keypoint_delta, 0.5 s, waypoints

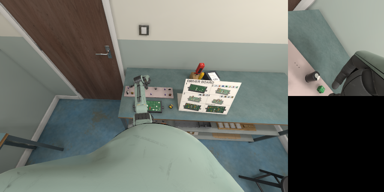R 29 864 666, 35 94 -1, 3 0 100, 3, tips 19 40 148, 21 72 150, 8 52 89, -13 49 80. Base. Camera 936, 0 84 54, 100 0 0

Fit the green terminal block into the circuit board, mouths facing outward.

R500506511497500491500500500t500500500i499499500m500500500r500500499 B500500500
